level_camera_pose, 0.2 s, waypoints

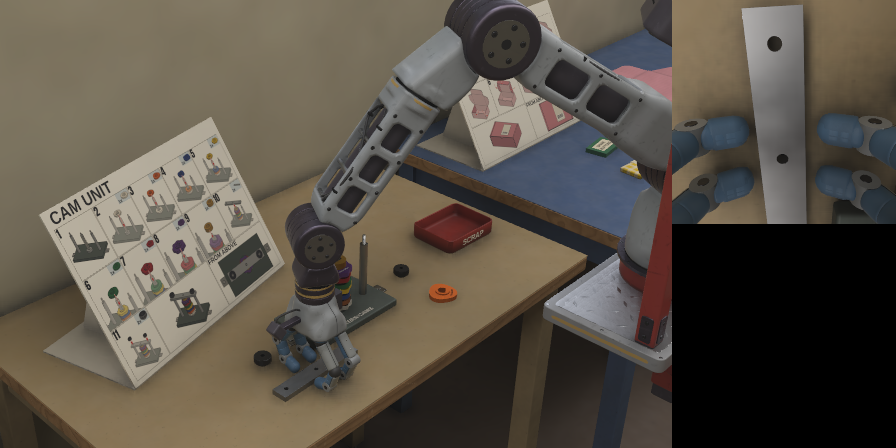R -26 968 1236, 0 100 0, -72 0 70, 40, tips 19 -28 130, 18 28 130, -18 28 130, -18 -28 131. Base. Camera 1746, 0 49 87, 100 -1 0
R493742559500600500428500570040t500500500i500500500m500500500r500500500 B500500500

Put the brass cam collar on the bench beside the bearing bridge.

R493738559500600500428500570042r500499500
